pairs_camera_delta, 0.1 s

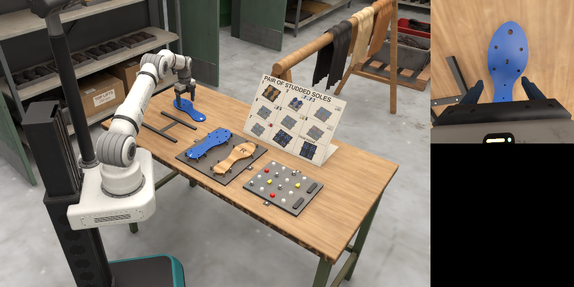R -158 -224 1965, 0 80 60, 71 -42 56, 85. Base. Camera 1022, 0 -80 -59

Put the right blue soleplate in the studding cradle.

position x=+19 y=+19 z=-10 rotation rx=+0.0 ry=+2.4 rz=+1.8
